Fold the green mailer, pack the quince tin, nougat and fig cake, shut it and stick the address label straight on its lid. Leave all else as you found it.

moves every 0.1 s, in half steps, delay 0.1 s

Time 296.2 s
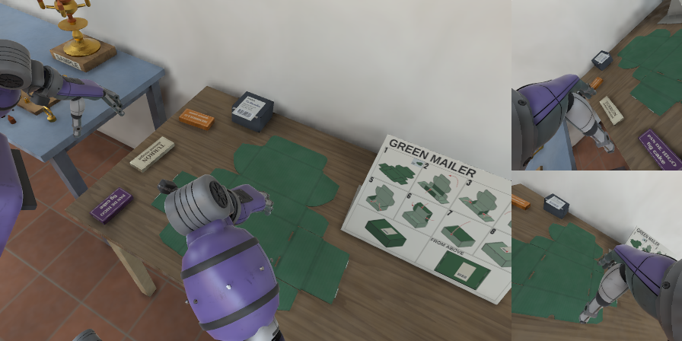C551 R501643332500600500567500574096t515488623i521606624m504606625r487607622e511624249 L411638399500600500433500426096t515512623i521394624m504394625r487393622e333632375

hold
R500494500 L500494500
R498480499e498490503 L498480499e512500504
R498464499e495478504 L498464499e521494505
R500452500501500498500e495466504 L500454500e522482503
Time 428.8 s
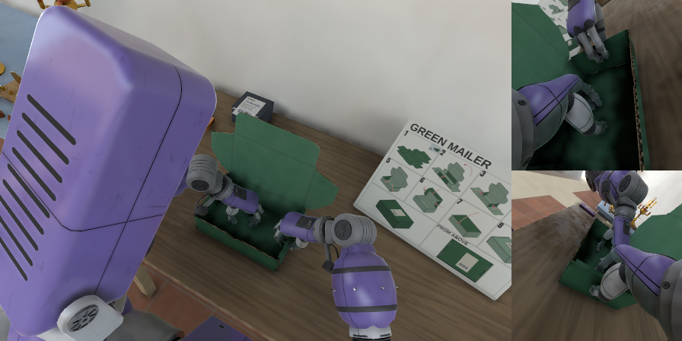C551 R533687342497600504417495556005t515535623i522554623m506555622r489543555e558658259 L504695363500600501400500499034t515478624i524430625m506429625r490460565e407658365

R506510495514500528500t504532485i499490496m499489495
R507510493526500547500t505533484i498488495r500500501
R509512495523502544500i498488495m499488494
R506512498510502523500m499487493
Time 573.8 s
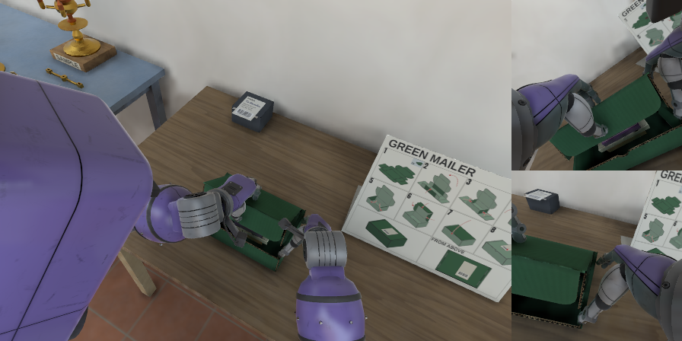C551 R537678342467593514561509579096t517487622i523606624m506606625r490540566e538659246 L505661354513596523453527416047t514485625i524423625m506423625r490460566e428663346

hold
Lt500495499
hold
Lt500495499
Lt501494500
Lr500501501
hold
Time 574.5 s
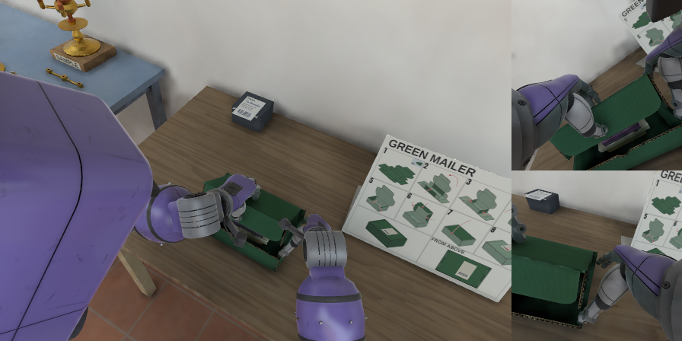C551 R537678342467593514561509579096t517486622i523606624m506606625r490540566e538659246 L505661354513596523453527416046t515484625i524423625m506423625r490460566e428663346

hold
hold
hold
Lt501494499
hold
hold
hold
Lt501493499
Lr500499500
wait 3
Rt493507501
hold
Lt501493500i500500501r500501501
L500510500505500497500
L498522493515500491500
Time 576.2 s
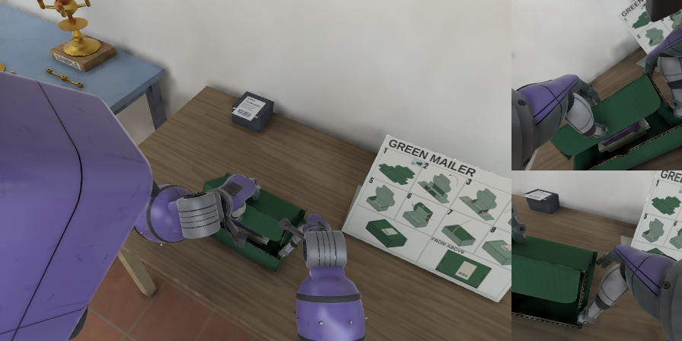C551 R537678342467593514561509579096t517486622i523606624m506606625r490540566e538659246 L505661354513596524453527416046t515484624i524422626m506423625r490460566e428663346

L493534487523500487500
L491542483529500482500e454528494
Rt494507501 L490542480532500482500i500501500e452526493
L490534480529500482500i500501499e462524490
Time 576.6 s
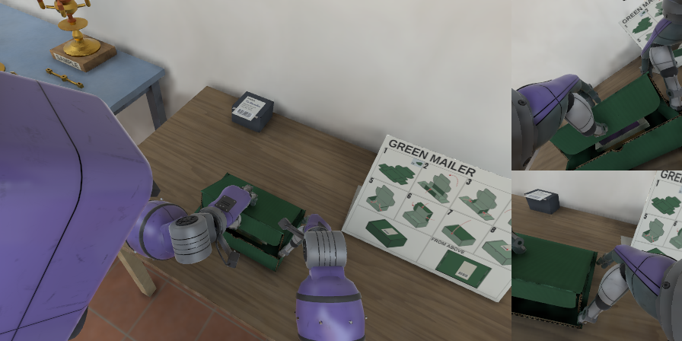C551 R537678342467593514561510579096t517486622i523606624m506606625r490540566e538659246 L503668351522589541456546423045t515483625i524422626m506422625r490460566e419668344

L492522484520500488500t500495500
L496510492509502495500
Lt500497499i500503499
Lt500497499m500503499
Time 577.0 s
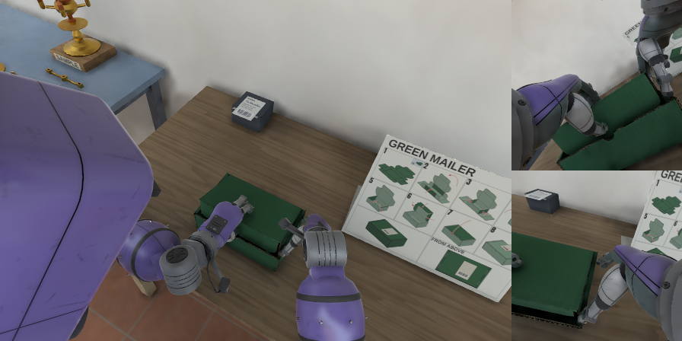C551 R537679342467593514561510579096t517486622i523606624m506606625r490540566e538659246 L502671349529581551460558429046t515482625i524421625m506421626r490460567e416671344

Li499504500m500504499
Lt500497500
Lt500497500
Lt500498500m499504499
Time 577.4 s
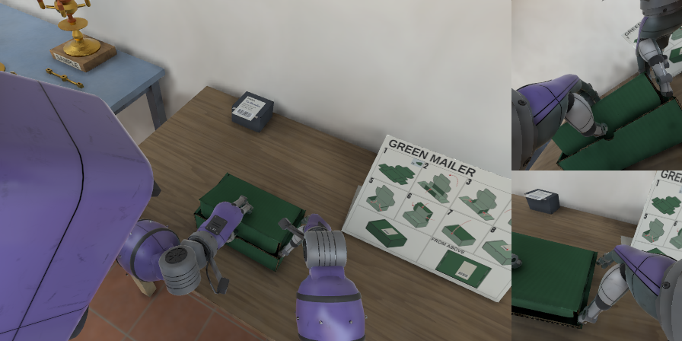C551 R537678342467593514561510579096t517486622i523606624m506606625r490540566e538659246 L502671349529581551460558429046t515483624i523422625m506421625r490460567e416671343

hold
Li500504499
Li500504500
Lm500504500
hold
Lm501503500
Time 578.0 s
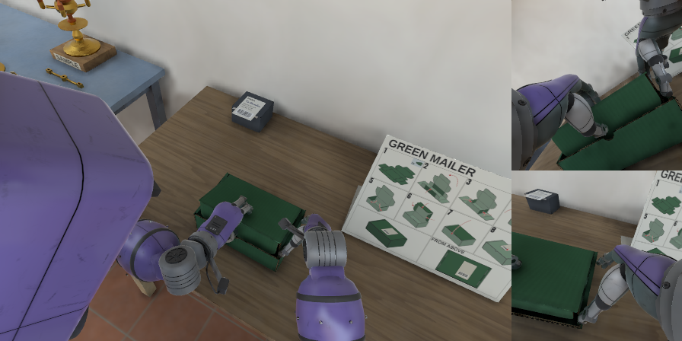C551 R537678342467593514561510579096t517486622i523606624m506606625r490540566e538659246 L502671349529581551460558429046t515484625i524423626m506423625r490460567e416671343

Lt500496499
hold
Lt500495499
Li500503499
hold
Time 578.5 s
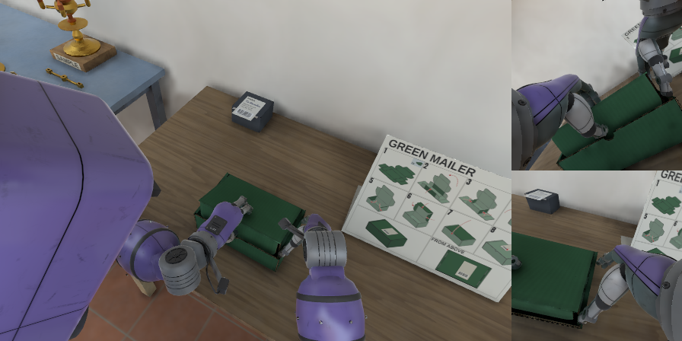C551 R537678342467593514561510579096t517486622i523606624m506606625r490540566e538659246 L502671349529581551460558429046t515485624i524423625m507423625r490460567e416671343

Lt500494500
hold
Lm500502499
Li500502500
hold
Lt500494499
hold
Lt500493499
hold
Lm499502500
R498518499 L503502502495500503500t500499500i500497500m499497500
R500508497 L504502501483500509500i500496500m499496500
R502494497 L504504498468500518500t500501500i500495500m500495500
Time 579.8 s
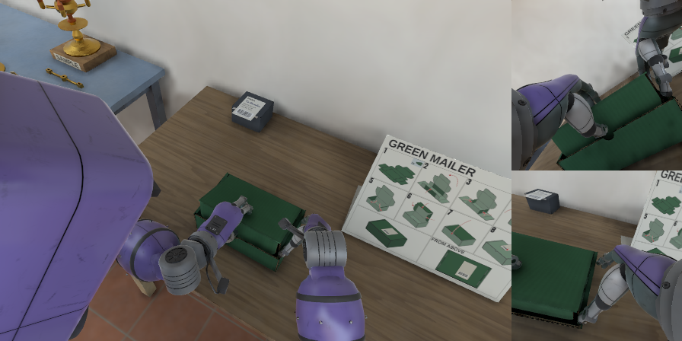C551 R537678342467593514561510579096t516487622i523606624m506606625r490540566e538659246 L502671349527583548459555428048t515485624i524421625m506421625r490460567e417670343

R505478497 L502508497457500525500t501500500
R507464495t499502501 L499516494455500525500t501502500e533492493
R505464494502502497500t503497501 L498522493461500520500t500503500e522496495
R502474497t504496501 L498526493470500515500t500503500
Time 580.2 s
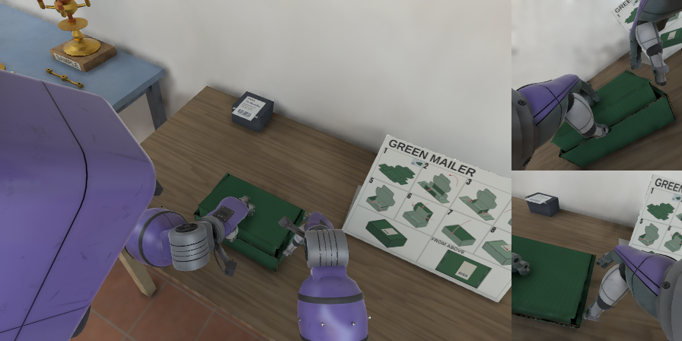C551 R538673341469594516561507579096t511493623i523606624m506606625r490540566e539657245 L501673347512597521452524416054t515486624i524417625m506415625r490460567e424669342

R501488498t503496500 L498526496481500511500m501502500
L500518500m501503500
L500510500t500501500
L500506500499500502500
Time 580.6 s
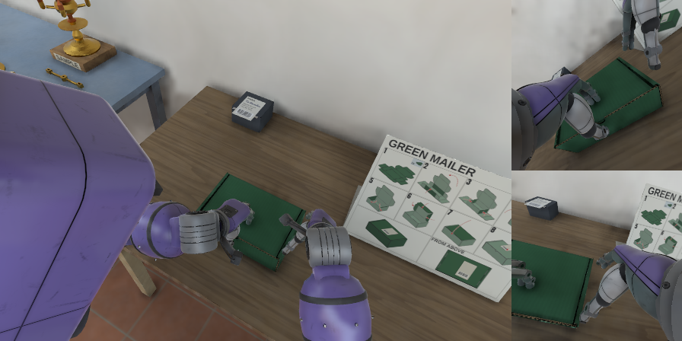C551 R538671341470594516562506578096t515488623i523606624m506606625r490540566e540656245 L501678346506599510451511414056t515488624i524417625m506416625r490460567e424670341

Lm500503500
Li500501500m500503501
Lm500504501
Lt500498500i500502500m500503501
L496498502500500497500t500493500i500507500m500507500
L492488507503500492500t500488500i500512500m500512500
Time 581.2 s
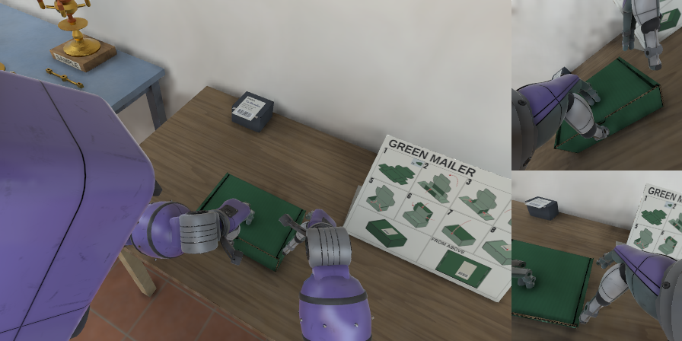C551 R538671341470594516562506578096t515488623i523606624m506606625r490540566e540656245 L501677346505599510451511414055t515488624i524419625m506416625r490460567e424670341

L486466514508500483500t500489500i500512500m500512500
L480448522511498476500t500490500i500511500m500512500
L473446537515498474500t500498500i500504500m500505500
L472454552521498476500t500498500i500503500m500505500e439490526
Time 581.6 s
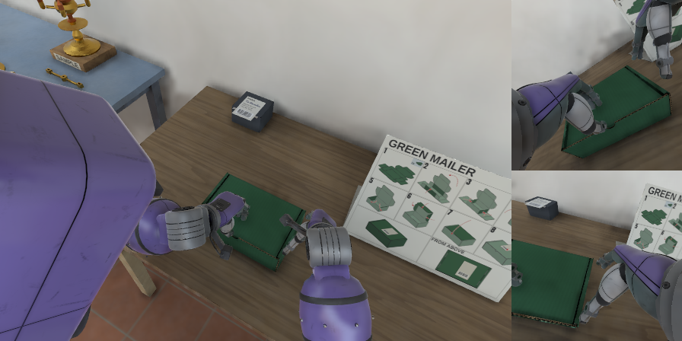C551 R538671341470594516562506578096t515488623i523606624m506606625r490540566e540656245 L498669350519597516454524414028t515475624i524433625m507432625r490460567e417670344

L469464575526498480500t500497500e424484529
L467476594528498484500t500495499i499503500m500503499r500499499e415484524
L465482605530496485500t500499500i500501500m500501500e410482521
L467486609532496485500t500497500i500501500m500502500e412480515
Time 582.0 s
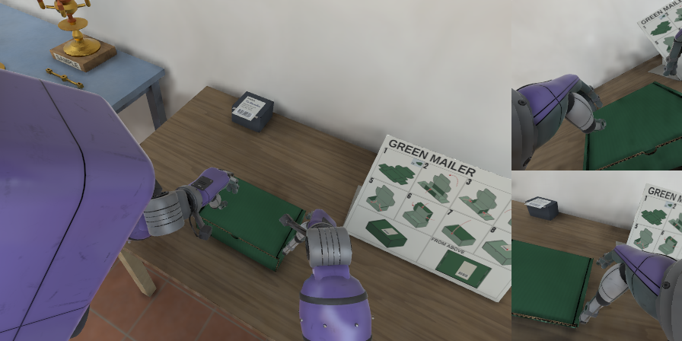C551 R538671341470594516562506578096t515488623i523606624m506606625r490540566e540656245 L492662368532588535460546421022t515472624i523435625m506435625r490460566e399666350

L467488609533496488500t501491498i500504499m500505499r500500498e420480508
L466488611533496488500t500499500i500499500m500499500r500500501e431480504
L473494609531498486500m500498500e444486499
R500500500 L479504611533498488500r500500501e464496494
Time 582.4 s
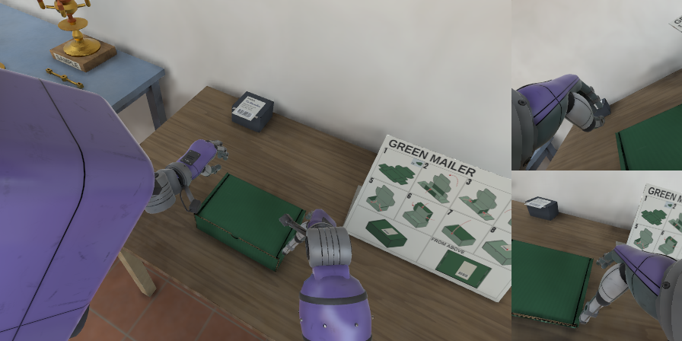C551 R538671341470594516562506578096t515488623i523606624m506606625r490540566e540656245 L485658393539574556468567433016t516468623i524436625m507437625r490459565e384662351

L490518609531496489500e492508491
L502528611529496489500t500501500e517518491
L510536607527496491500e539526490
L510538600527496491500e553528488
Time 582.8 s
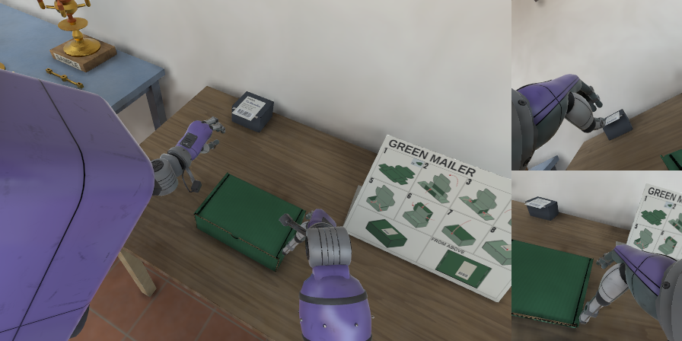C551 R538671341470594516562506578096t515488623i523606624m506606625r490540566e540656245 L484662418542556571475583449021t515471624i524434625m507435625r490459566e387665350

L509532579522498495500e551522490
L507522549512498497500
L505512527507498498500
hold
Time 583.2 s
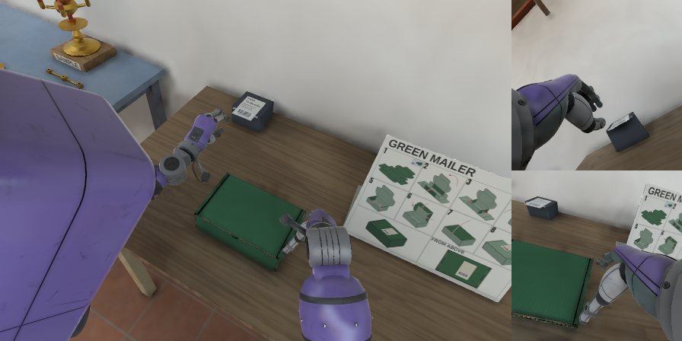C551 R538671341470594516562506578096t515488623i523606624m506606625r490540566e540656245 L486667433543545578478589461021t515471624i524434625m507435625r490459566e395668348

L500500500501500498500
L500500500
hold
hold
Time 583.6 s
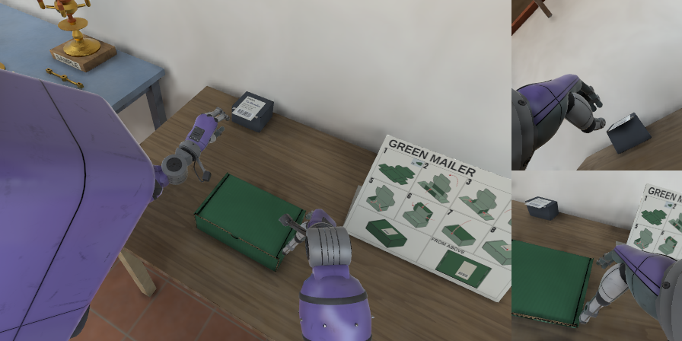C551 R538671341470594516562506578096t515488623i523606624m506606625r490540566e540656245 L486667434543544579479590462021t515471624i524434625m507435625r490459566e395668348

B507502499
B520506497
B531510496
B533511496
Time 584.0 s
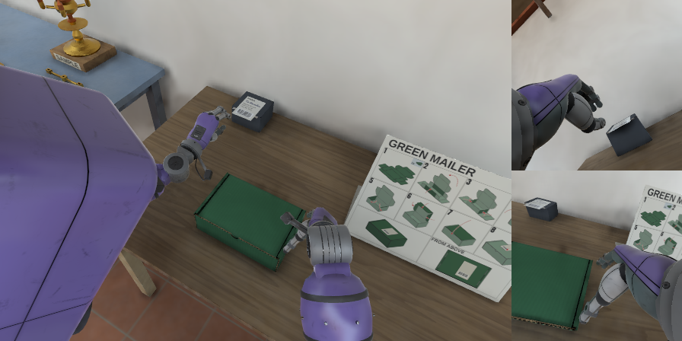C551 R541670345470594517562506578096t515488623i523606624m506606625r490540566e543656252 L489666438544543579479590462021t515471624i524434625m507435625r490459566e399668355

B524507497
hold
hold
hold
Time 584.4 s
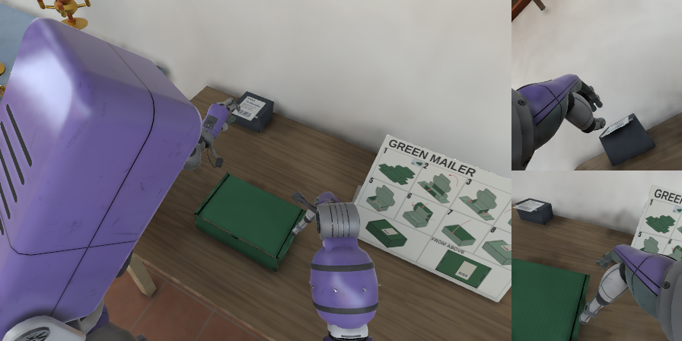C551 R545671353470594516563507578096t515488623i523606624m506606625r490540566e545656257 L494668447544544578478590462021t515471624i524434625m507435625r490459566e402668362

hold
hold
hold
hold
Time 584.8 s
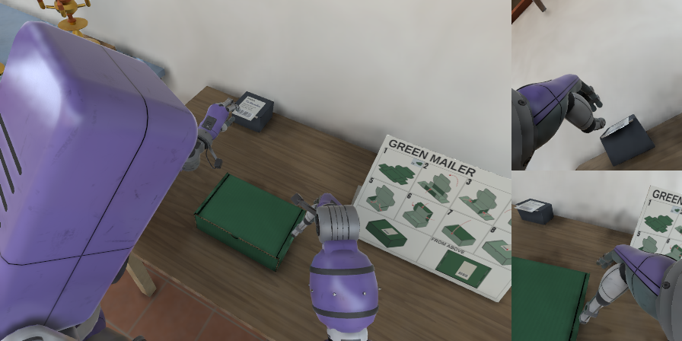C551 R545671353470594517563506578096t515488623i523606624m506606625r490540566e545656257 L494667446544544578478590462021t515471624i524434625m507435625r490459566e402668361

R481496498501496496500 L500510503
R461494495501490488500 L504524508
R439490491501482483500 L507538510
R427490490500480480500 L509546512
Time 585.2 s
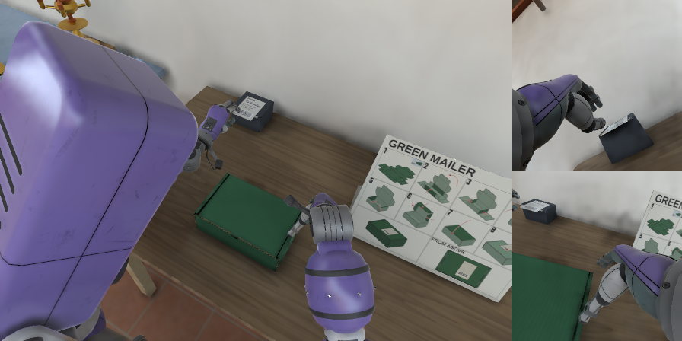C551 R539670352475595516559502581096t515488623i523606624m506606625r490540566e545657257 L494671447544544578479590462021t515471624i524434625m507435625r490459566e405669360

R442508491499484484500 L507542510
R462526494500490490500 L505530509
R484534498 L504516505
R496534499
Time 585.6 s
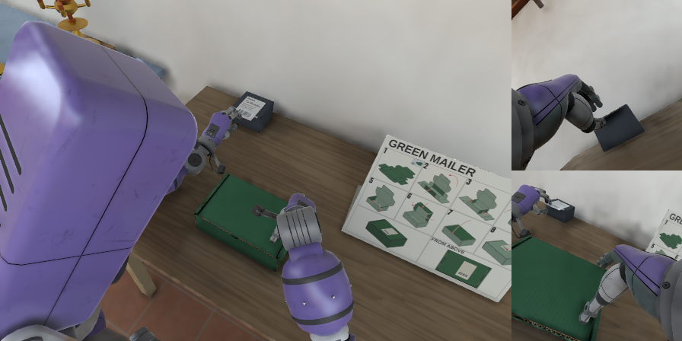C551 R529673350484598514550496586096t515488623i523606624m506606625r490540566e543660256 L496679449544544578478590462021t515471624i524434625m507435625r490459566e409670360

R500528500
R500518500
R500514500 L500500500
hold
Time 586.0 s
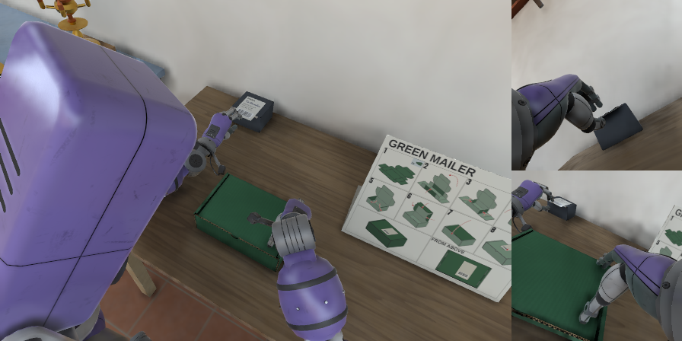C551 R528676350484598515550495586096t515488623i523606624m507606624r490540566e542661255 L496679449544544578479590462021t515471624i524434625m507435625r490459566e409670360

Rm499501501
hold
Rm499501502
hold
L504502508
L509504517
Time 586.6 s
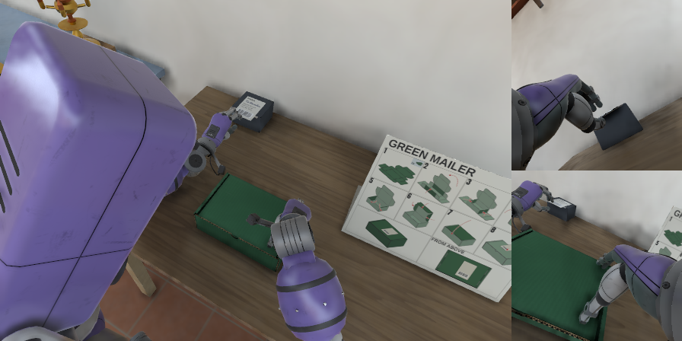C551 R529676350485598516550494586096t515488623i523606624m507606625r490540566e542661254 L496679449544544578479590462021t515471624i524434625m507435625r490459566e409669360

Rm499501501 L516504528
L520504536
R500514500493498502500 L519502535
L515502527
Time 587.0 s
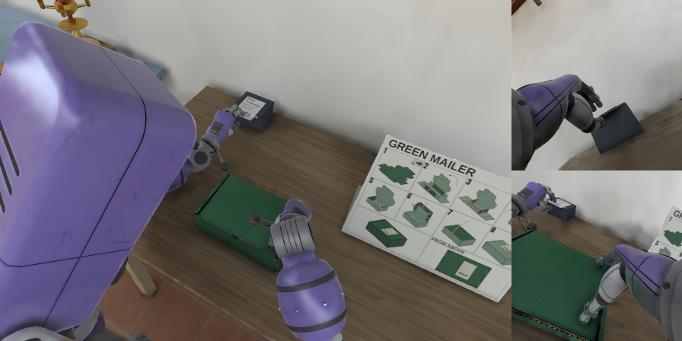C551 R529676350485598516550494586096t515488623i523606624m507606626r490540566e542661254 L499679455544543578479590462021t515471624i524434625m507435625r490459566e417665363

R500514500495500504500m498502500 L509502517
hold
hold
hold
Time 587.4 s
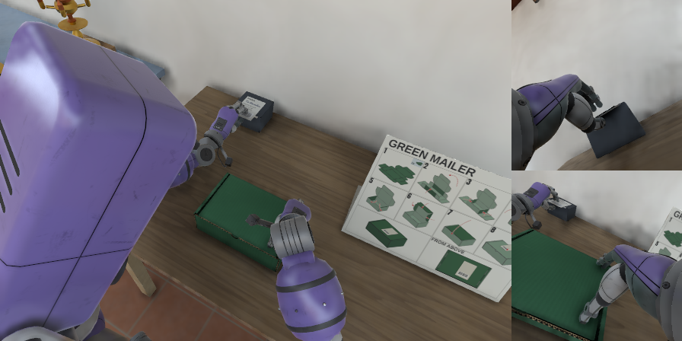C551 R528676350485598516550494586096t515488623i523606624m507607625r490540566e542661254 L501679458544544578479590462021t515471624i524434625m507435625r490459566e420663364

hold
Rm498501501
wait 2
Lt500496500i500504500m500505500
hold
Li500505500m500505500
Lt500497500i500505500m500505500
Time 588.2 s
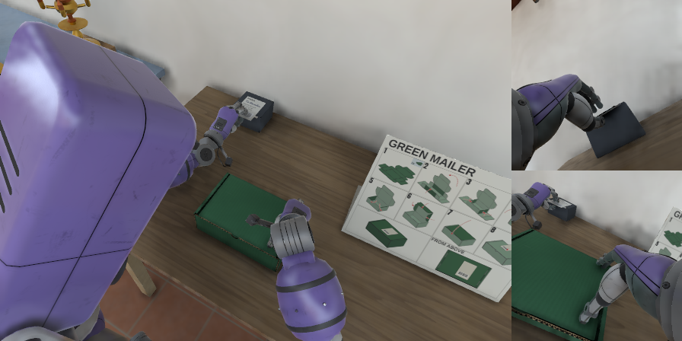C551 R529676350485598516550493586096t515488623i523606624m506607625r490540566e542661254 L501679458544544578479590462014t515468624i524438625m506439625r490459566e420663364

Lt500497500i500505500m500505500
Lt500497500i500505500m500505500
Lt500497500i500505500m500505500
Lt500497500i500505500m500505500
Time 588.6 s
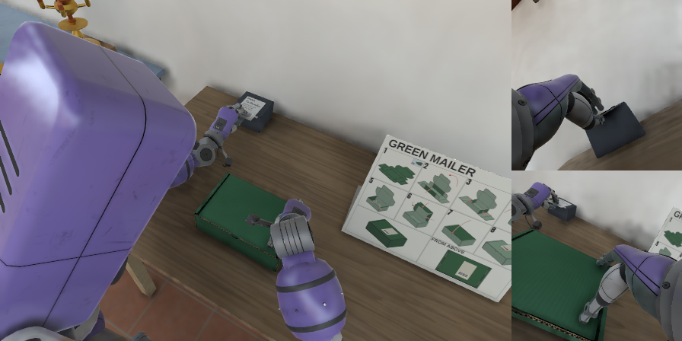C551 R529676350485598516550493586096t515488623i523606624m506607625r490540566e542661254 L501679458544544578479590462004t515464624i524444626m507445625r490459566e420663364

Lt500497500i500505500m500504500
Lt500496500i500504500
Rm498500500 Lt500494498i499503499m499504498
Lt502480491i497509495m499510494r500500498
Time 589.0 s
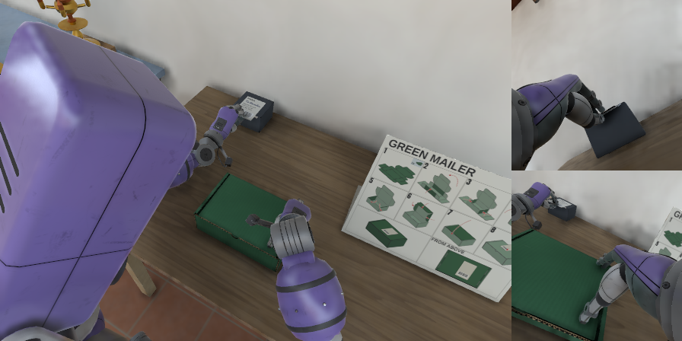C551 R528676350485598516550494586096t515488623i523606624m506607625r490540566e542661254 L501679458544544578479590462000t515463625i524448626m507448626r490459566e420663364

Lt504468483i496515492m498516490r500500497
Lt505466481i496517491m498517489
Rm498500501 L500506500t504468483m497518489r500500497
Rt501500500 Lr500500497
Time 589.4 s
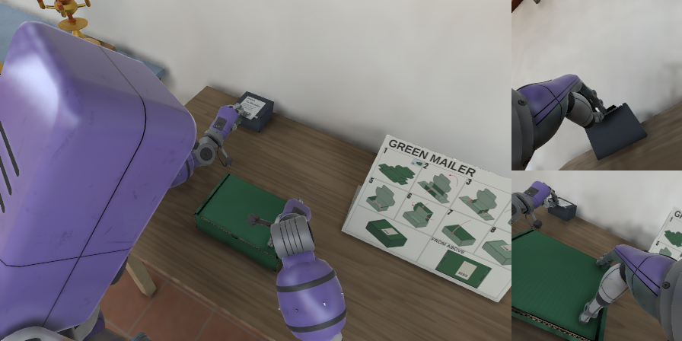C551 R529676350485598516550494586096t515488623i523606624m506607625r490540566e542661254 L501678458544543579479590462000t516459623i522449625m507448625r490459563e420663364

hold
Li498517492m497519489r500500497
hold
Rm498500502 L500504500
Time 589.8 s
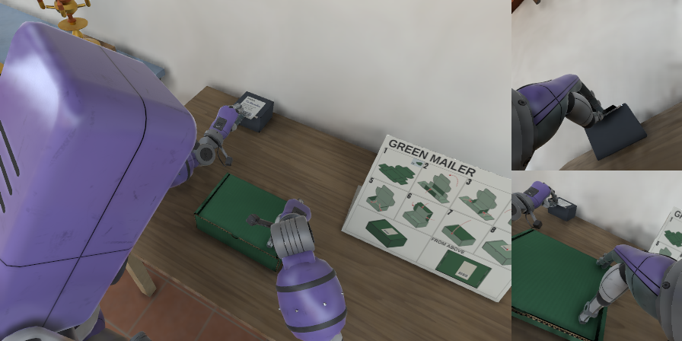C551 R528676350485598516550494586096t516488623i523606624m506607625r490540566e542661254 L501678458544543579479590463000t516459623i523449625m507448625r490459559e420663364

L502496501i496516492m497519488r500499498
L503482502
Rm498500501 L502466504500500500500
L503448502503500500500i495514493m498517489r500499498
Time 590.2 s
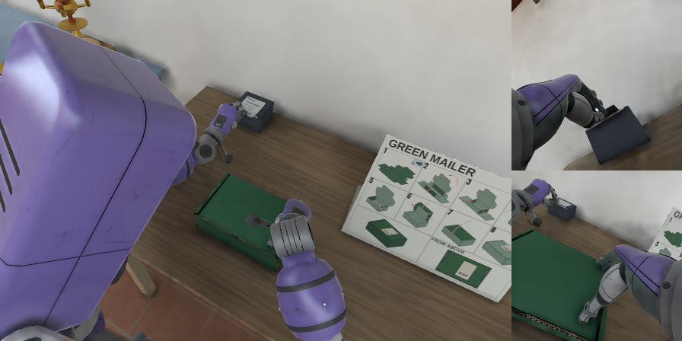C551 R529676350485598516550493586096t516488623i523606624m506606626r490540566e542661254 L501674459544543579479590462000t516459623i525450624m507450625r490458557e419663364

L503436502504500498500
L499428494505500496500
L497426478505500496500t504471484i501519490m499515490r500499500e470504502
L495438451505500496500e460512497
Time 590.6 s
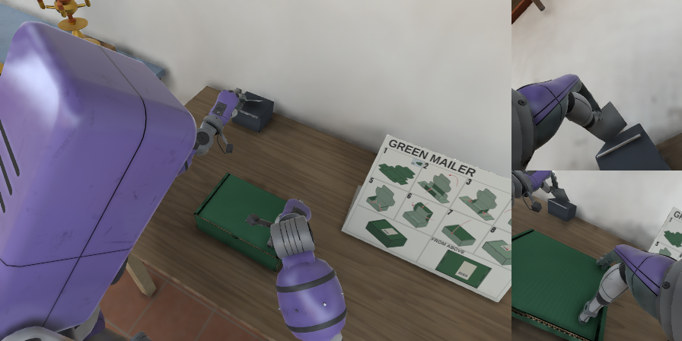C551 R529676350485598516550493586096t516488623i523606624m506606626r490540566e542661254 L501658457545539580481592466000t516458622i518448625m505452624r490457556e414663365

Rm498500500 L500460422504500498500e455522486
L504482397504500498500t501471485i498518491e458530476
L509498383
L511504377
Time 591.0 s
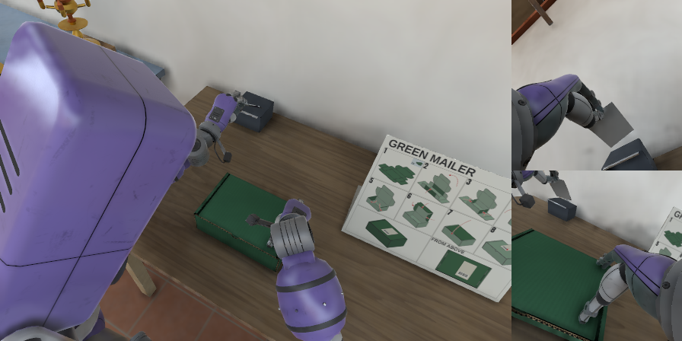C551 R528676350485598516550494586096t516488623i523606624m506606625r490540566e542661254 L501653435546537581482593468000t517458622i523449625m506451624r490457556e405669360

L511508375
L512508373503500500500i496516492e490536460
L513508371e497536458
Rm498500501 L513508371e505536451
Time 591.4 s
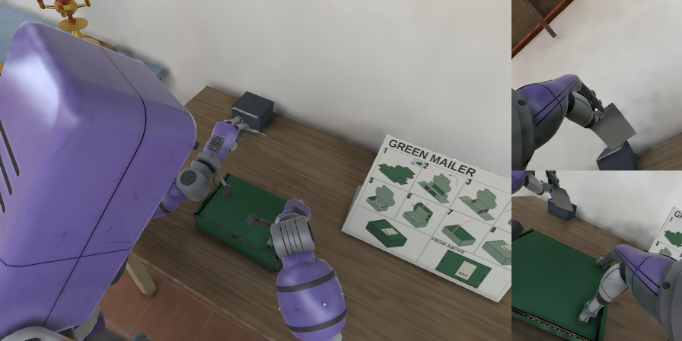C551 R528676350485598516550494586096t516488623i523606624m506607625r490540566e542661254 L502654407546536581482593469000t517459623i526450624m506450625r490457556e402677351

L512506373t500470484i494512494e511536446
L511506375501500498500e515536444
L511508375e521536440
L513506379e523532437
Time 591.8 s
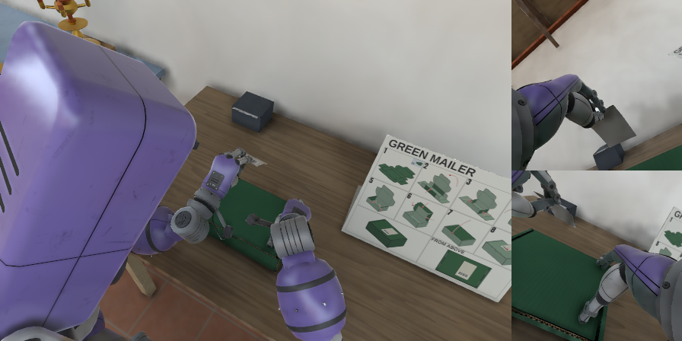C551 R528676350485598516550494586096t516488623i523606624m506607625r490540566e542661254 L504655379546536581482593469000t515459623i526450624m506450625r490457556e405685339

L512506383503500500500e524528435
L511504397e521522443
L508504428501500498500t502470484i493513493m499517488
Rm498499502 L506502459
